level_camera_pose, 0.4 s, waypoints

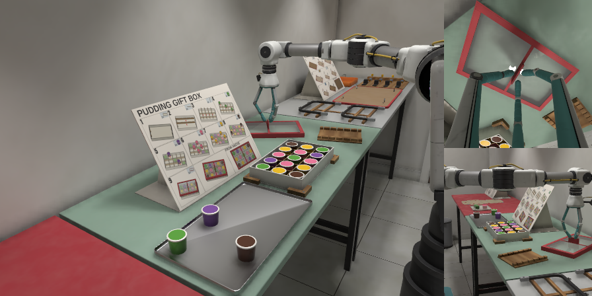R 190 424 1407, 0 100 0, 100 0 -6, 20, tips 0 -17 199, 14 8 199, -14 8 199. Base. Camera 482, -1 37 93, 100 4 0
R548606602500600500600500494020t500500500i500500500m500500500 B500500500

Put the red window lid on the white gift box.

R548610602500600500600500494018t500502500i499500501m500499501
